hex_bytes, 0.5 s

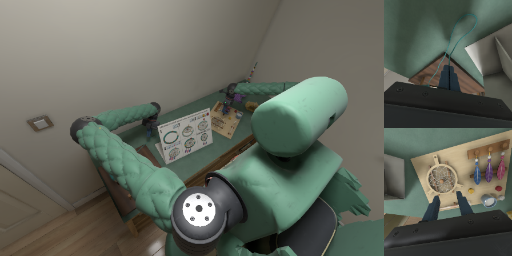R 432 960 1043, 0 100 -1, 48 1 88, 41. L -145 1023 747, -13 92 -37, 96 2 -29, 1. Base. Camera 1130, 12 76 64, 99 -16 0

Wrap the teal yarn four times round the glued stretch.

7FC803801800800800A1B69E7E4B5C764C0461EFCE800800800
